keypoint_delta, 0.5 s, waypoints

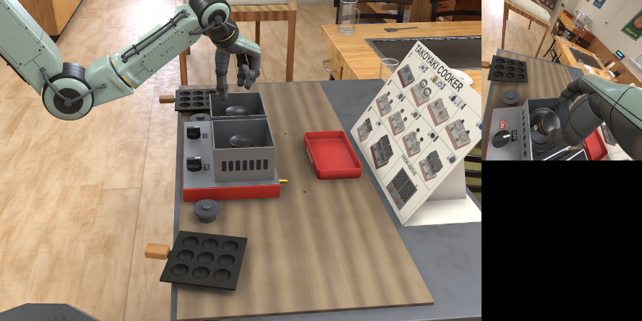R -16 534 1192, -3 100 1, 58 1 82, 67, tips 19 13 149, 31 99 150, 8 99 150, -13 48 79. Camera 719, 0 53 85, 100 0 0

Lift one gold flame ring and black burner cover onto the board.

R504570501506500501505501491t500500500i500500500m500500500r500500500
